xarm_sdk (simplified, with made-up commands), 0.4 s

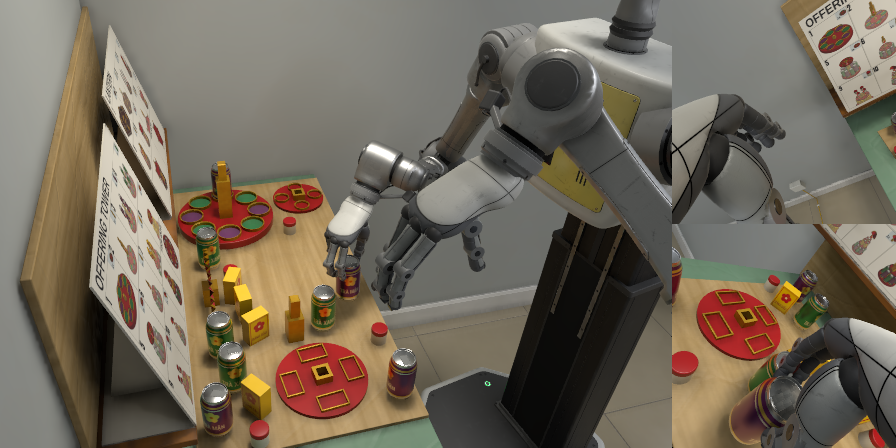R 435 -201 137, 0 0 -100, 91 41 0, 46, tips 13 19 134, 26 81 135, 7 81 135, -11 47 60. L 572 240 515, 0 0 -100, -100 0 0, 104, tips 9 10 133, 25 -112 135, 7 -113 135, -11 -113 131. Base. Camera 907 649 948, -37 -72 -59, -90 43 4
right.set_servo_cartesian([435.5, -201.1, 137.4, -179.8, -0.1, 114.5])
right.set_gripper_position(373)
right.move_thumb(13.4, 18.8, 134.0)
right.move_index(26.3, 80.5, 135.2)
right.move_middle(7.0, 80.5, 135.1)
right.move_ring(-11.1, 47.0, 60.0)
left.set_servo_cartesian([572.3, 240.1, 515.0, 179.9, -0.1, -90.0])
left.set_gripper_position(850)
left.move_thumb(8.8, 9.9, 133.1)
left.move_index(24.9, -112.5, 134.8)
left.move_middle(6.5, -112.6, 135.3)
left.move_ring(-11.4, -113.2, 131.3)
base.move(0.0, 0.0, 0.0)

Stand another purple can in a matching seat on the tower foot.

right.set_servo_cartesian([476.7, -288.1, 149.8, -180.0, 0.1, 112.8])
right.set_gripper_position(253)
right.move_thumb(15.0, 39.5, 129.6)
right.move_index(24.9, 70.8, 133.3)
right.move_middle(6.9, 68.6, 132.0)
right.move_ring(-11.0, 47.1, 60.0)
left.set_servo_cartesian([572.3, 239.3, 515.1, 179.9, 0.0, -90.0])
